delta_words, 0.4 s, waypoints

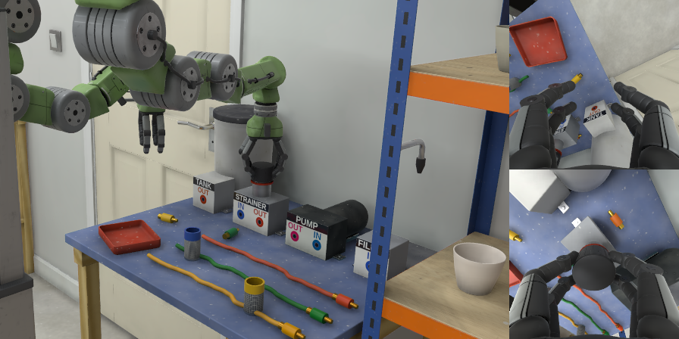R 43 509 1607, 0 100 0, 99 0 13, 40, tips 19 -28 146, 18 28 146, -18 28 146, -18 -28 146. L -257 467 1660, 0 100 0, -29 0 96, 56, tips 18 36 147, 18 -36 147, -18 -36 147, -18 36 147. Base. Camera 667, 1 30 95, 100 -4 0

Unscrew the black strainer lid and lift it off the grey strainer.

R up 1 ccw 7 close 15t499515495i501477493m501478493r501522493 L right 0t500500500i500500500m500500500r500500500 B500500500
